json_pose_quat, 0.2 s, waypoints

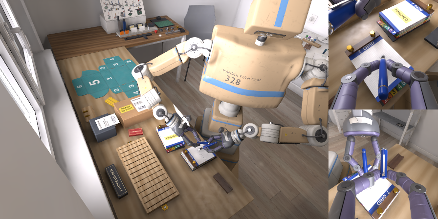R 366 -162 151, 12 86 -49, 99 -7 11, 6, tips 0 -11 145, 0 11 146. L 329 -109 80, 12 -71 -69, -99 -14 -3, 5, tips 0 11 146, 0 -11 146. Base. Camera 926 -235 914, -68 -13 -72, -25 96 7
{"right": {"position": [0.366, -0.162, 0.151], "rotation": [0.306, -0.615, -0.607, -0.399], "gripper": 0.006, "thumb": [0.000, -0.011, 0.145], "index": [0.000, 0.011, 0.146]}, "left": {"position": [0.329, -0.109, 0.080], "rotation": [0.249, 0.690, -0.608, 0.303], "gripper": 0.005, "thumb": [0.000, 0.011, 0.146], "index": [0.000, -0.011, 0.146]}, "base": [0.000, 0.000, 0.000]}

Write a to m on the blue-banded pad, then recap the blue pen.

{"right": {"position": [0.366, -0.161, 0.152], "gripper": 0.000, "thumb": [0.000, 0.015, 0.130], "index": [0.000, -0.027, 0.120]}, "left": {"position": [0.329, -0.105, 0.075], "gripper": 0.000, "thumb": [0.000, -0.016, 0.130], "index": [0.000, 0.029, 0.118]}}
